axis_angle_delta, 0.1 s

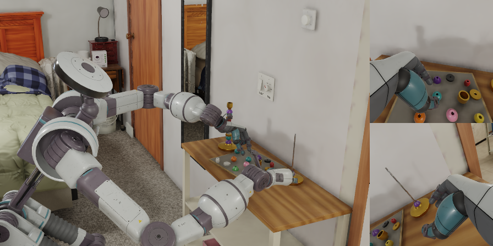R 940 -106 901, 14 85 -50, 99 -16 -1, 59, tips 22 19 153, 30 98 155, 6 98 154. L 879 221 888, 36 -34 -87, -68 -73 0, 20, tips 22 -30 153, 22 -87 154, 9 -55 92. Base. Camera 370 -1829 1787, 10 93 -34, 99 -10 0

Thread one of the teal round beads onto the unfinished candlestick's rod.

right position: 0.1 0.0 -0.1; rotation: 0.70 0.69 0.21 0.1; thumb: 0.0 0.0 0.0; index: 0.0 0.0 0.0; middle: 0.0 0.1 0.0
left position: 1.0 -0.9 -2.8; rotation: 0.51 -0.77 0.37 0.1; gripper: 1.7; thumb: 0.0 -0.3 -0.1; index: 0.0 0.3 0.0; middle: 0.0 0.1 0.0
base: 0.0 0.0 0.0
